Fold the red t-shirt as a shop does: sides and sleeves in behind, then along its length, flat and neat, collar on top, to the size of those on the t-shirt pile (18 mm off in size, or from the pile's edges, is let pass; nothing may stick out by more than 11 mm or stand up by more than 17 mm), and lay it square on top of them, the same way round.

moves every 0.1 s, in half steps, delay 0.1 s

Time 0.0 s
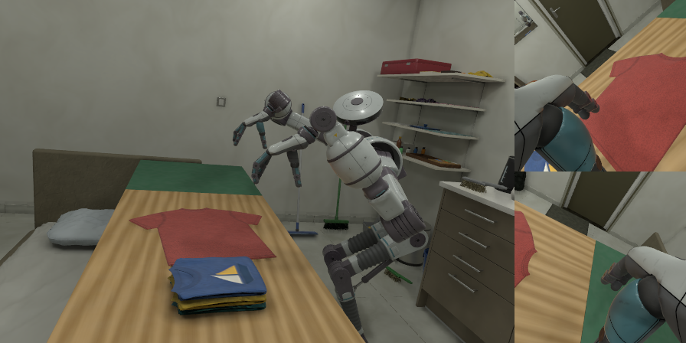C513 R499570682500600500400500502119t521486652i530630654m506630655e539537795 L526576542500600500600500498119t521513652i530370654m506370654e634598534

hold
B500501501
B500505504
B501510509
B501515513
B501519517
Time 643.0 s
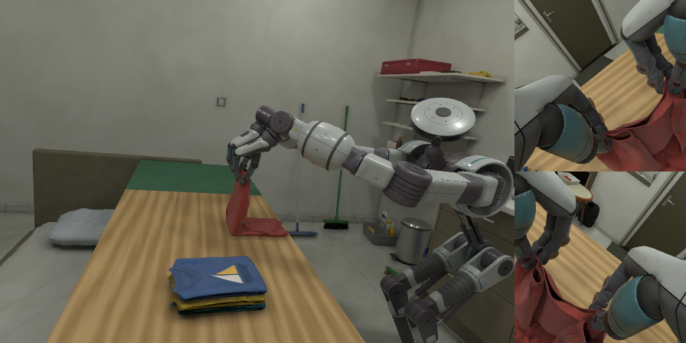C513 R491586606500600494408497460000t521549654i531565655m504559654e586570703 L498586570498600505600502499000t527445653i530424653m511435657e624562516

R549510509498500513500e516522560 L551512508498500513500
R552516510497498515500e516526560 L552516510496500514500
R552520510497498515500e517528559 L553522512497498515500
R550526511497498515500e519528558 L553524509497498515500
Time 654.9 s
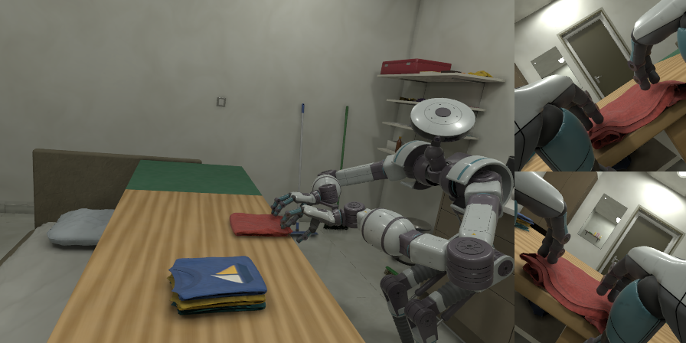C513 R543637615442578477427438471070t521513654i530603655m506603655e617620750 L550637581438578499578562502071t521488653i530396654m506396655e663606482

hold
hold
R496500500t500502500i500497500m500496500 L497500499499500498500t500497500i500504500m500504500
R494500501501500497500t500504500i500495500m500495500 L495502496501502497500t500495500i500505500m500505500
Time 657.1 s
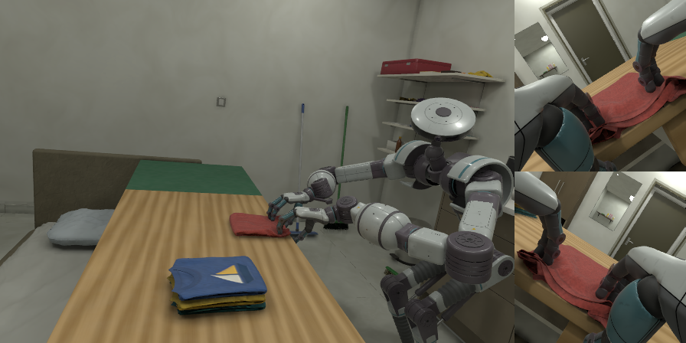C513 R540640615457587477418452470055t521520653i530596655m506596654e614615749 L547640580452587504588548503056t521479653i530404655m506403654e661602482

R503504501499500503500t500505500i500495500m500495500 L503506501498500505500t500495500i500506500m500505500
R507504501499500510500 L508506502498500513500t500495500i500506500m501506500
R510504501498500513500t500504500i500495500m500495500 L511506503497500515500t500495500i500507500e514518497
R510504501496500514500t500504500i500495500m500494500 L513506502497500515500t500496500i500508500m500506500e512518498
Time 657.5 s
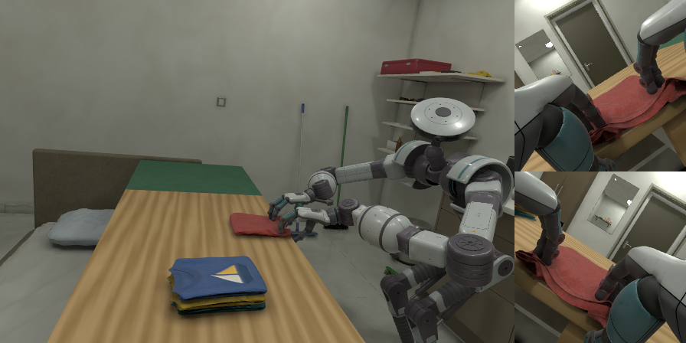C513 R541640615453585477420448470048t522524653i530592655m506594655e615616749 L547640581446584503584554503048t521475653i530408655m506406655e662604482

R510504501497500515500t500504500i500495500 L511508503497500515500t500496500i500508500m500506500e514520497
R512506500496500518500t500504500i500495500m500494500 L511508503496500518500t500496500i500509499m500506500e517526497
R512504500496500518500t500504500i500494500m500494500 L512506505497500520500t500496500i500505499m500506499
R514506501496500521500t500504500i500494500m500494500 L514508504496500521500t500496500m500507499
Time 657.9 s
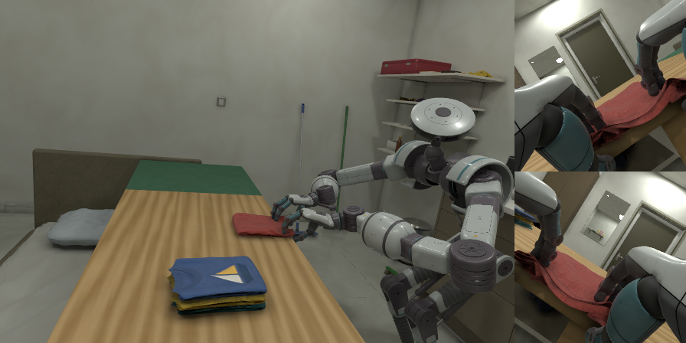C513 R542640616444579474427438471038t522529653i530587655m506588655e618620751 L549640581436577502577564501037t522470654i530414655m506412655e665607482

R514506501496500521500t500504500i500494500m500493499 L512506505496500518500t500495499i500501499m500506499
R513506502497500523500t500504500i500493500m500493499 L511504503497500515500t500495500m500506500
R512506500495500524500t500504500i500493499m500493499e524528505 L511504503497500520500m500506500
R512508500494500526500t499504500i500492500m500494500e525532504 L511506503496500525500t500497500m500506500
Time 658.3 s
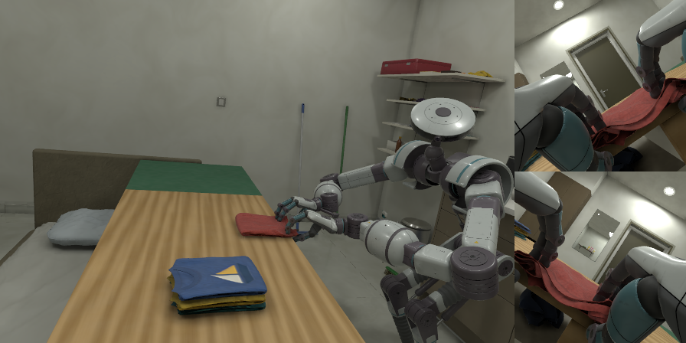C513 R544640616433569473437427473027t522534653i530581655m506582655e623626752 L551640582427569500569573500028t522465653i530415654m506417655e668613482

R512506500495500528500t499504500i500493500m500494500e527534503 L511506503494500526500t499496500m500507499
R512506500496500525500t500505500i500492500m500494500e526532501 L509504504496500525500t499495500m500507499
R510504501496500518500t500505500i500497499m500493499e519522501 L509502504497500520500m500507499
R507500501498500513500t500505500m500493499 L506500503498500513500t500495500m500506499
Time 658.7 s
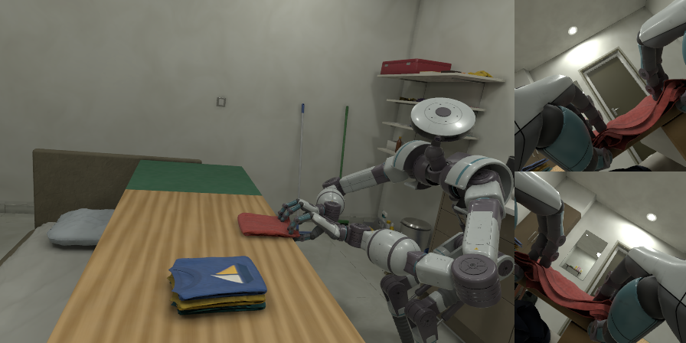C513 R546640616422555470450417476016t521539653i530575656m506576656e628632752 L553640582417555498555583497020t521460653i530415654m506424655e672619483

R506496499t500505500m500493499 L504494502t500495500m500507499
R503492498t500505500m500493499 L504492502t500495500m500507499
R504488500t500506500m500493499 L504490502t500495499m500506499
R503488501499500498500t500506499m500493499 L503490501501500497500t500495499m501507499e495488496
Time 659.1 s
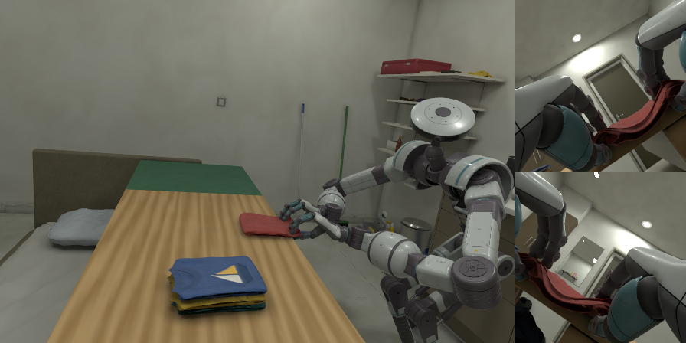C513 R547639616420552470454415476008t522544654i530575655m505570655e629634752 L554639583415552497552585496013t521455654i530415654m505429655e672621484

R503492501t500507499m501493499 Lt500495499m501507499
Rt500507499m501492498 Lm500502499
Rt500509497i499493498m501495497 Lt500497500
Rt502522492i499484495m501490495 Lt501488496i500507499m500508497
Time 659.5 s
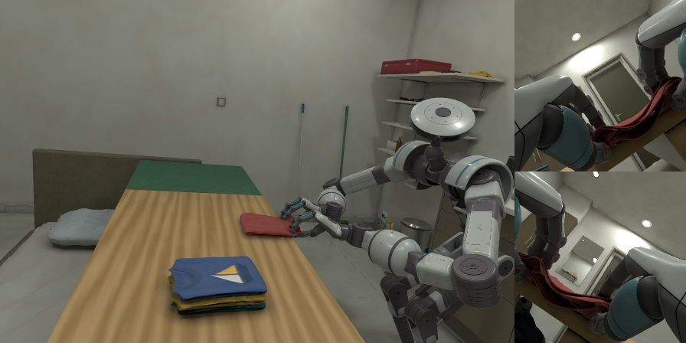C513 R548638616420552470453415477005t522546654i530576655m506567657e629633753 L554637583415553497553585496010t521453654i530415654m505430656e672619483

Rt504534485i499476491m501486492 Lt503476490i500515496m501513495
Rt504536483i499476490m501484492 Lt504467484i500521493m502516492
hold
L500502500500500500500t503471486m501517492
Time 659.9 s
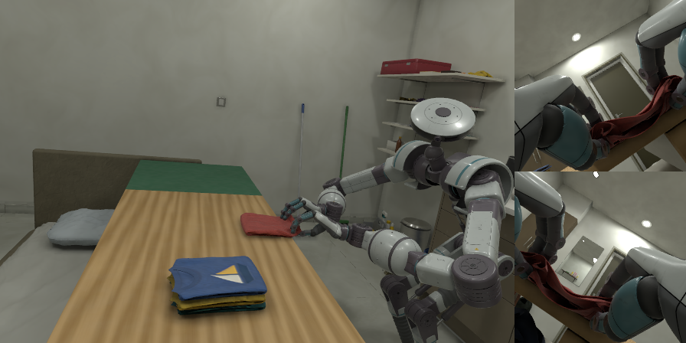C513 R548637616420552470453415477001t521548653i527571654m505568656e629633753 L554637583415553497553585496000t523448652i530424653m506430656e672619483

Li499514495
hold
Ri503478491
hold
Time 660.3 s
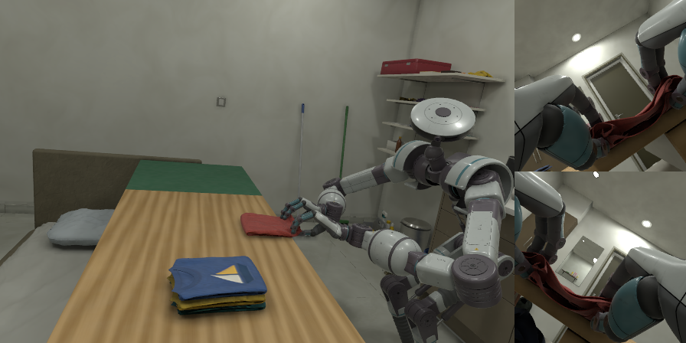C513 R548637616420552470453415477001t520548653i526571654m505568656e629633753 L554637583415552497552585496000t523447651i530424653m504432656e672619483

hold
hold
L500500500
R499494498501500497500 L500496500501500497500
R497488499502500495500 L500488500500500496500
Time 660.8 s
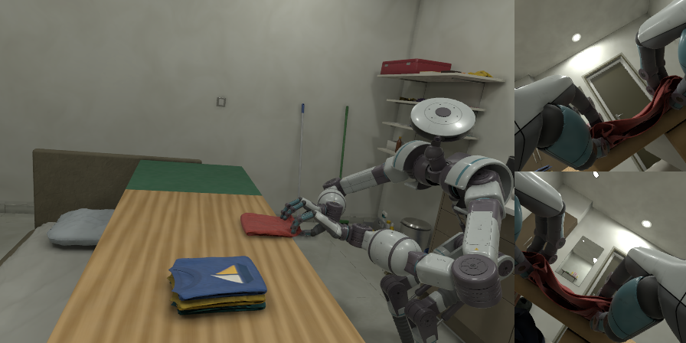C513 R548638616420552470453415477001t521548653i529571654m505568656e629633753 L554637583415553497553585496000t523447651i530424653m504432656e672619483

R497480499502500495500 L499482498502500495500
R498476501501500493500 L497476499502500492500i500515495
R497472499502500492500e481472504 L497470499502500492500
R494468501501500490500 L496466500501500490500
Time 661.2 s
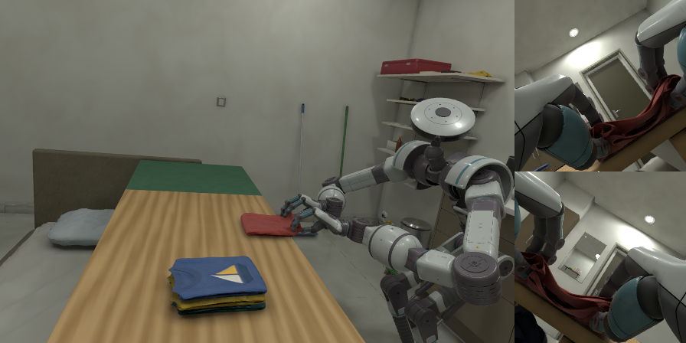C513 R547634616423556470449417476001t521548653i529571654m505568656e627631753 L554633583418557498557582497000t523447651i530424653m504433655e671617482

R493464499503500489500 L495466498501500490500t502471486
R493462499502500487500 L492462498502500487500e484462493
R490456499502500487500 L491458496504500486500e483456494
R488454500503500485500 L486454496503500485500m503515493
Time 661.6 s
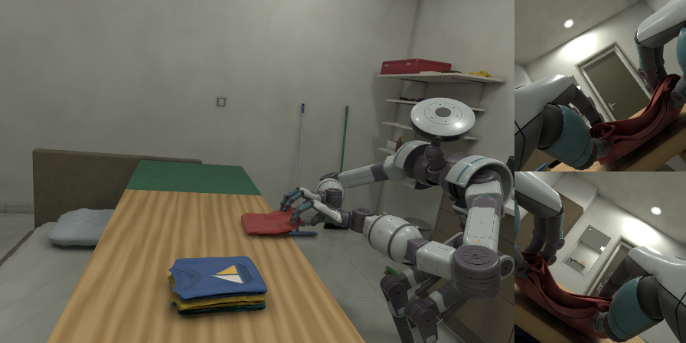C513 R546627616427562471443422475001t521548653i529571654m505568656e623625753 L553626582422563499563578498000t523447652i531424653m504433655e669612481

R483452498505500484500 L484454495502500483500
R479452496504500482500 L479452496502500483500t502471486
R474450494503500480500e464448488 L475450496504500482500e475448500
R469448494503500480500e463444487 L471450493504500479500e473444501
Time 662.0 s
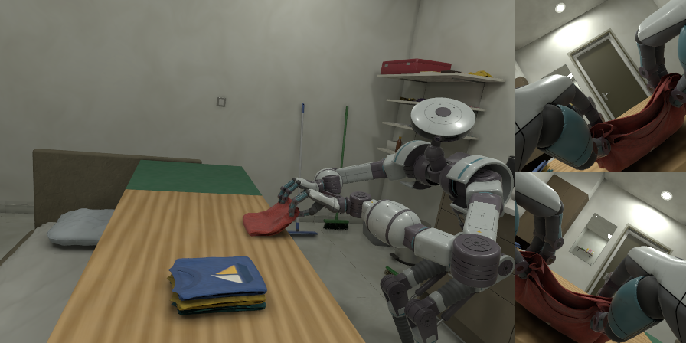C513 R543618615435571473434430473001t521548653i529571654m505568656e617617751 L549618581430571500571570500000t524447652i531424653m506432656e665603480

R465448495504500479500e463444484 L467448494504500479500e472444504
R465450495504500479500e465450479 L464450493504500479500e472446507
R462450494504500479500e466448476 L461450492504500479500
R459452493503500477500 L457452490503500477500
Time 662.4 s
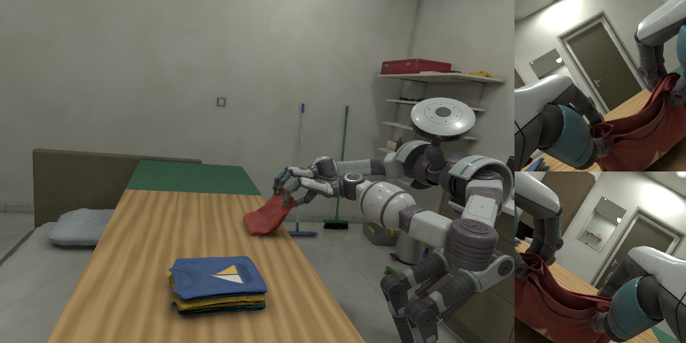C513 R536608614446581475425441471001t521547653i529570654m505568656e609606748 L543608580441581502581559502000t524447652i531424653m506433656e659592481

R454452492503500477500 L454452492503500477500
R451454491503500477500 L451454491503500477500
R447458491506500478500 L447458488504500479500
R446460489506500478500e468452460 L445462488504500479500e464456522
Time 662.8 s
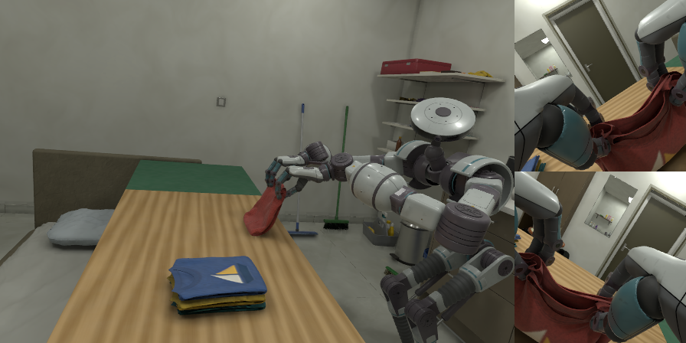C513 R527599612460589477416455469001t521547653i529570654m505567656e603597741 L534599578455589505589545503000t524447652i531425653m506433656e652582485

R443464489504500479500e469456458 L445466488504500479500e465456527
R444468490503500480500e472458458 L443468489504500479500
R444472490503500480500e473466453 L443472489504498479500
R441476490504500479500e474466450 L443474489504498479500
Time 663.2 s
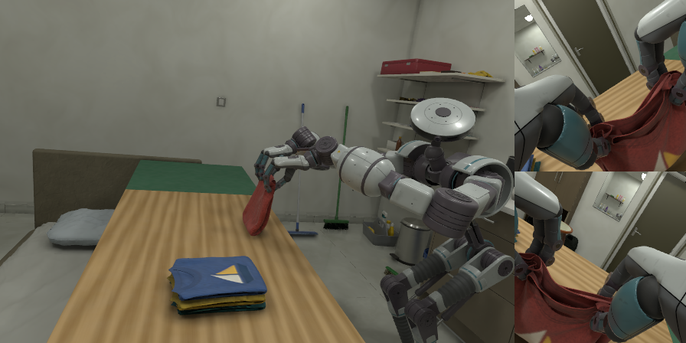C513 R516592610474595480411469468001t521547654i529570654m505567656e596588733 L523592576469595508595531504000t524447652i531425653m506433656e645573490

R443476489504500482500 L444476490504500482500
R444478490504500482500 L443478489504500482500
R446480489503500485500 L445480488503500485500
R447482491504502486500 L448480490502500487500
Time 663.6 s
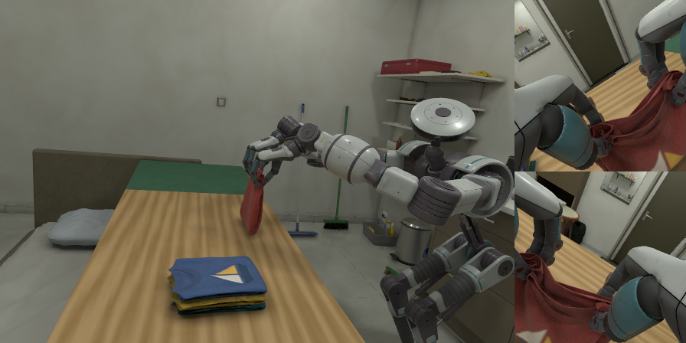C513 R505587608488598483407483467001t521547654i529570654m505567656e591581722 L512587574483598511598517505000t524447652i531425653m506433656e637568499

R451484491503502489500 L451484491500500488500
R453482490501500490500 L451484491501500490500e471478542
R456486491502500492500 L454484492502498492500
R459486493502500495500 L458484491502498495500
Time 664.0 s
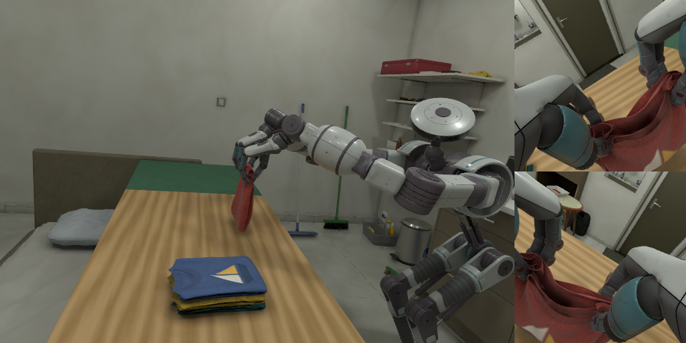C513 R495584606497599485406492466001t521547654i529570654m505567656e587576710 L502584572491599513600508505000t524447652i531425653m506433656e629564508

R464488493502500495500 L464488493502500495500
R465488495502500495500 L466490492500500496500
R468488493 L469490494500500496500
R472492495501502497500 L472490495
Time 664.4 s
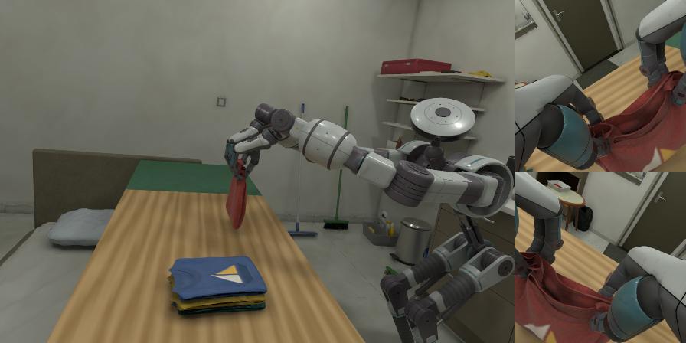C513 R488582605502599486406497466001t521547654i529570654m505567656e586572701 L495582570496599514600503505000t524447652i531425653m506433656e624561516

R477494497e496478477 L477492497499500498500
R482494496e497480483 L482494496
R492494498500500500500e499490489
R499500498 L497498499500498500500
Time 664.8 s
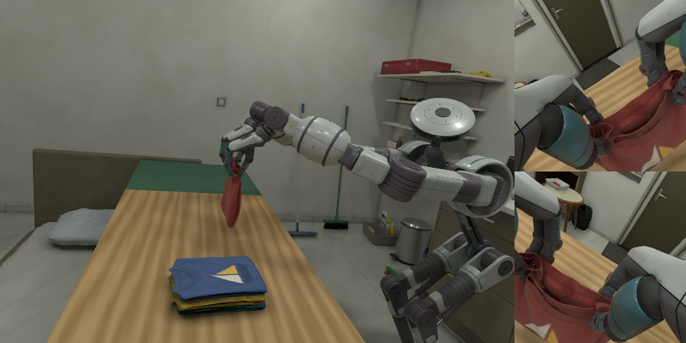C513 R484581604503599486406498467001t521547654i529570654m505567656e585568695 L490581570498599513600502505000t524447652i531425653m506433656e621559522

hold
hold
hold
hold
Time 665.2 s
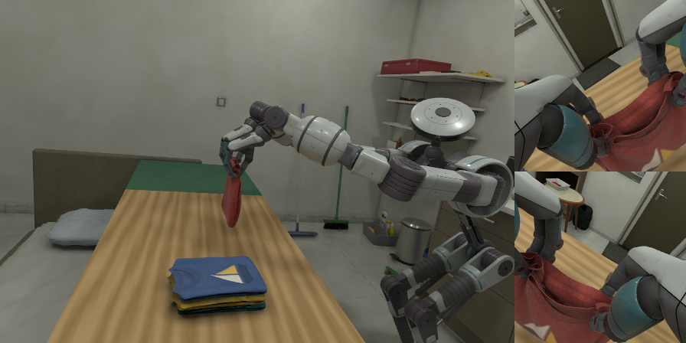C513 R484581603503599486406498467001t521547654i529570654m505567656e585568695 L490581570497599514600502506000t524447652i531425653m506433656e620559522

hold
hold
hold
hold
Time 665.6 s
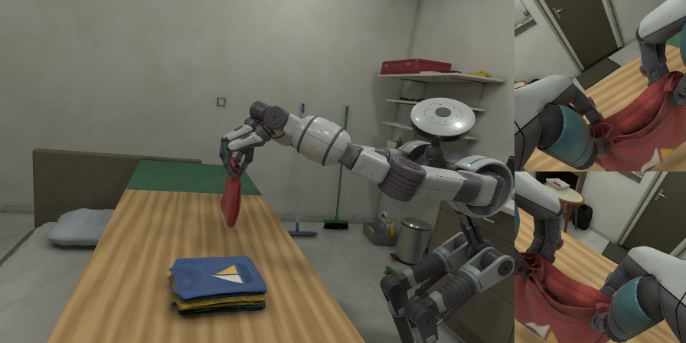C513 R484581604503599486406498467001t521547654i529570654m505567656e585568695 L490581569497599513600502506000t524447652i531425653m506433656e620559522

hold
hold
R500506500 L500506500
R500512500 L500512500
R500518500 L500520500
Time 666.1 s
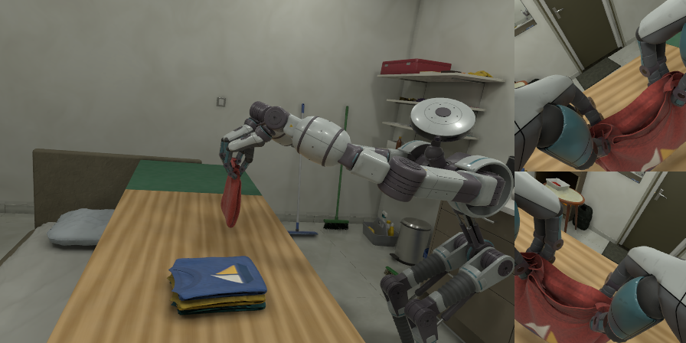C513 R484581604503599486406498467001t521547654i529570654m505567656e585568695 L490581570497599513600502506000t524447652i531425653m506433656e620559522

R500522500 L500522500
R503524501 L503524501
R504526500 L504526500e506512490
R510526501501500502500 L510528501501500502500e510510481
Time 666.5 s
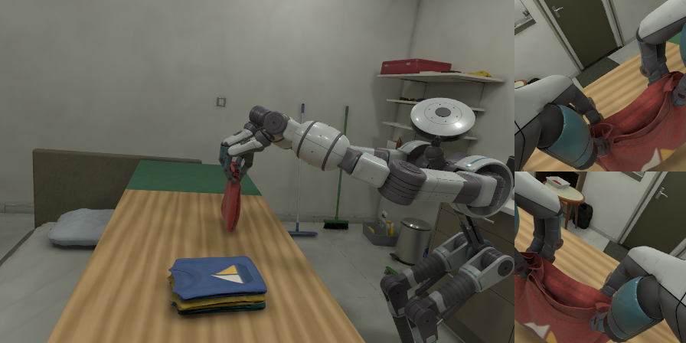C513 R484586604503599486406498467001t521547654i529570654m505567656e585571696 L490586570497599513600502506000t524447652i531425653m506433656e621562521

R515528503499500503500 L516526505
R524528505499500503500 L525528504500500504500
R527526508498500505500 L528528505498500505500
R531528506498500505500 L531530506498500505500
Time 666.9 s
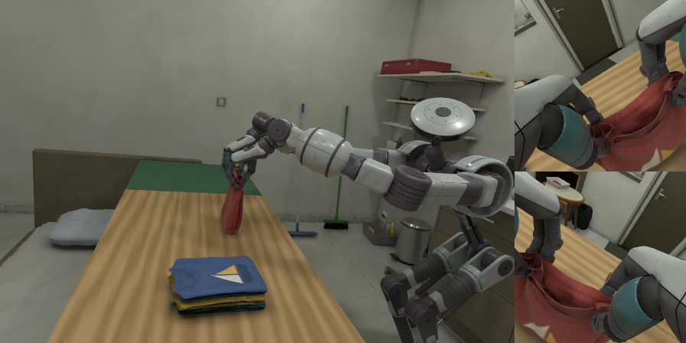C513 R487592604500599486406496467001t521547654i529570654m505567656e586575701 L494592570495599513600505506000t524447652i531425653m506433656e623565516

R533530506498500505500 L532530507498500505500
R533532506498500505500 L533530506498502505500
R535534505498500505500 L536532507501502506500
R536534507499500507500e513524543 L538534506501500506500
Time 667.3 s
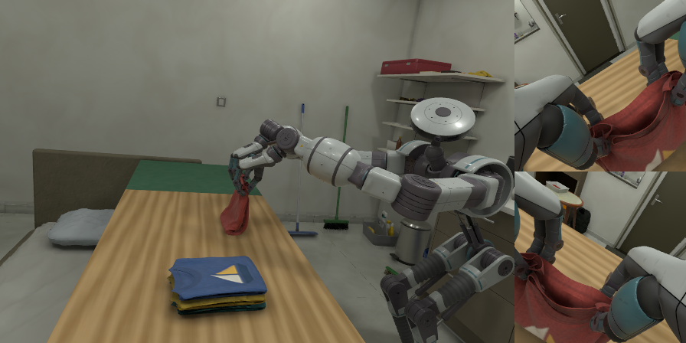C513 R494598606495599485406490467001t521547654i529570654m505567656e588582709 L500598572490599512599509505000t524447652i531425653m506433656e628569509

R538532506499500507500 L539534508499500507500e525520467
R537532509497500506500 L539532508499500507500e529512465
R539534508497498506500 L539532508499500507500e528516468
R540536510499498507500 L539536508498500505500
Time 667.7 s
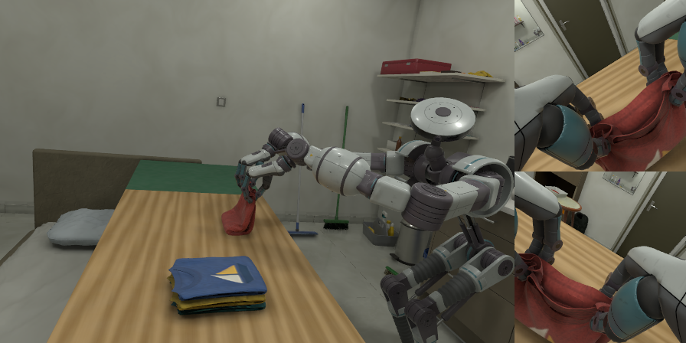C513 R501605607490598483407485467001t521547654i529570654m505567656e591587718 L508604573484598512599515506000t524447652i531425653m506433656e634574501

R539534508499500507500 L538534506497500506500
R538534506499500507500 L538536506498500508500
R536536507499500507500 L538534506499500507500
R535534505498500508500 L536534507499500507500
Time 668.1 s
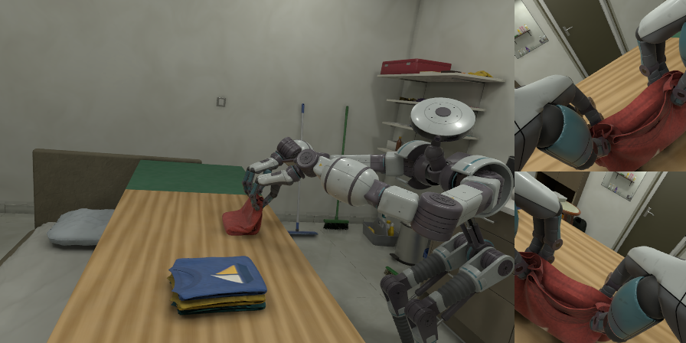C513 R509612609484597483408479467001t521547654i529570654m505567656e594593726 L516612575479597510598521505000t524447652i531425653m506433656e639579496

R534534508497500506500 L535532505499500507500
R533532506498500505500 L534532508499500507500e521518481
R532530507498500505500e515516526 L532530507498500505500e521514484
R531530506499500507500 L529528507498500505500e519516485
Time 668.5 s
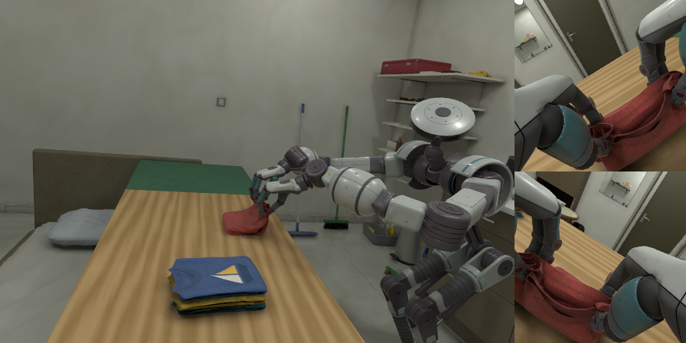C513 R516618610479596481409474468001t521547654i529570654m505567656e598599732 L523618576473596509596526506000t524447652i531425653m506433656e644584491

R528526505499500507500 L528526505498500505500e518520487
R528526505498500505500 L528528505498500505500e520520486
R525524504498500505500 L525524504498500505500e516518488
R523522503498500505500 L522522506498500505500e515516489
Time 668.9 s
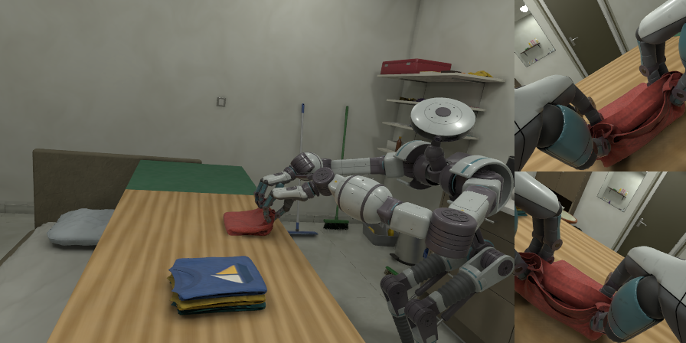C513 R522624611474595480410469468001t521547654i529570654m505567656e601602736 L528623577469595508595531505000t524447652i531425653m506433656e648587489

R520520503 L521520504498500505500
R516518505499500503500 L517516502500500504500
R514516504500500504500 L515516503499500503500
R511512503 L511514503499500503500
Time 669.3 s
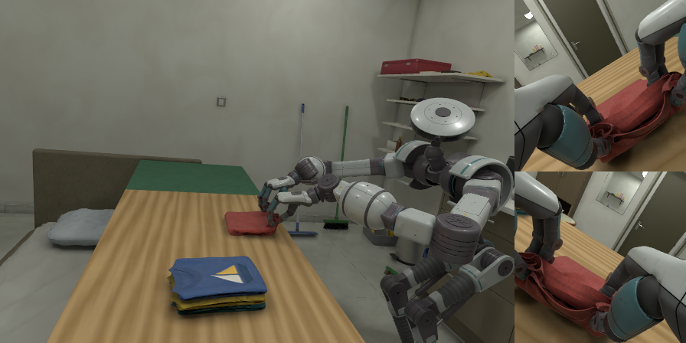C513 R525627612471594480412466468001t521547654i529570654m505567656e604605739 L532627578466594508594534505000t524447652i531424653m506433656e651591487

R510510501499500503500 L508510502
L505504502
R503502501
hold
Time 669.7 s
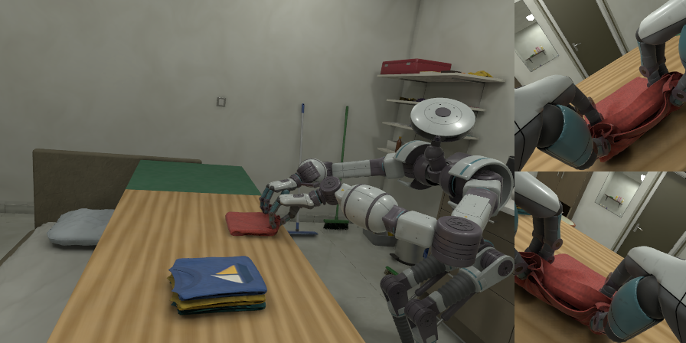C513 R527629612469593480412464468001t521547653i529570654m505567656e605607740 L534629578465593507594535505000t524447652i531424653m506433656e652592486

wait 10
L500500500501500502500
hold
hold
hold
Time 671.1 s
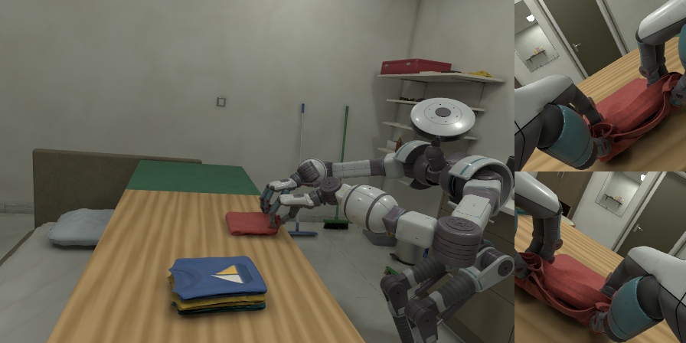C513 R527629612469593480412464468001t521547653i529570654m505567656e605607741 L534629578464593508593536505000t524447652i531424653m506433656e652593486

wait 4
R502500499t504530487i501484493m501489494 L502500499498500501500t501477489i499511496m500511494
R503498501499500503500t501505496i501503499m500508498 L504498500498500504500t498501498i499496500m499492498
R504498500498500505500t500475501i500522501m500526500 L504498500498500505500t497530502i499479502m500475500
R505498502499500507500t499465501i500529501m500531500 L505498502499500507500t498537503i499474502m500470500
R508498502498500508500t500466500i500528500m501522499 L508498502499500507500t498536501i500479501m501477499
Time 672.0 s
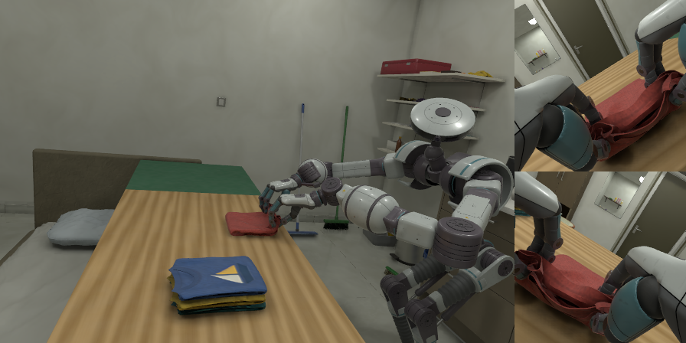C513 R527629612468592479413462469013t522544653i530577654m505578655e606608741 L534629578462592506593538504014t523454652i530417654m505423655e653593486

R510498501498500508500t500484499i500514500m501513499 L510498501499500507500t499517500i500491500m500486499
R511500503499500510500t500496499 L510498501499500510500
R513498502499500510500m500503500 L513498502497500511500t500501500
R515500503498500513500i500499500 L516500505498500513500e512508493
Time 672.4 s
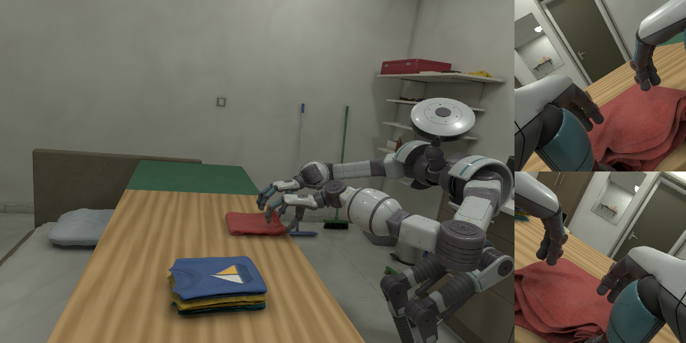C513 R529628613462590478415457469071t521512653i530604655m506603655e607609743 L535628578457590506590543504070t521488654i530397655m506397655e655595485

R517498502496500514500 L516498505498500513500
R520498503496500514500 L518498504498500513500
R519498505498500513500e513508515 L520500503496500514500
R521500504498500513500 L523500503498500513500
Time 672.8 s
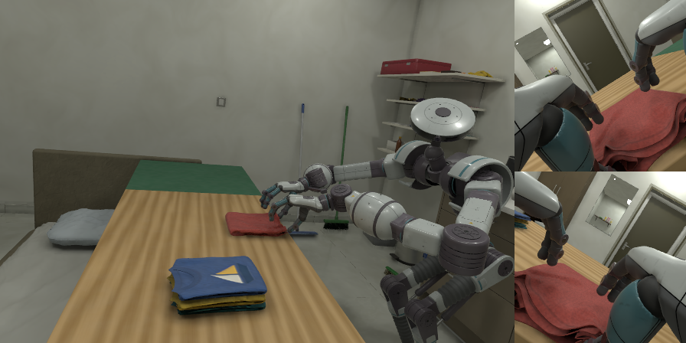C513 R532628613454586476419449470070t521513653i530603655m506603655e610613745 L539627579449586504586551503070t521487653i530397655m506396655e658597484

R524500505498500513500 L524500505498500513500
R527502503498500513500 L525500507498500513500
R526502506499500510500 L526502506497500511500
R525502504498500508500 L526502506498500508500
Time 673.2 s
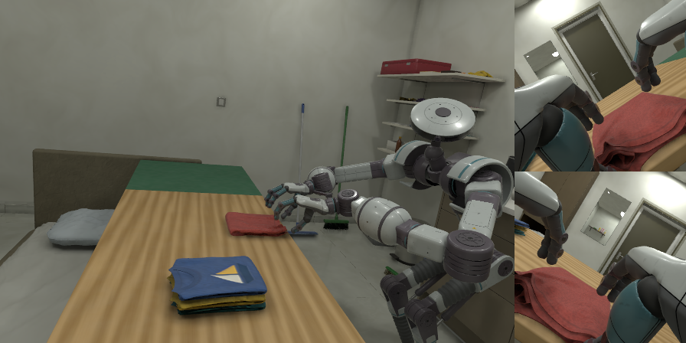C513 R536627614447581475424441471070t521513653i530603655m506603655e613615748 L543627580441581503581559502070t521487653i530397655m506396655e661601482

R524502505498500505500 L523502503498500505500
R521504504500500504500 L521504504e509502495
R519508505 L518506504e507500496
R518510504 L518510504e507502496
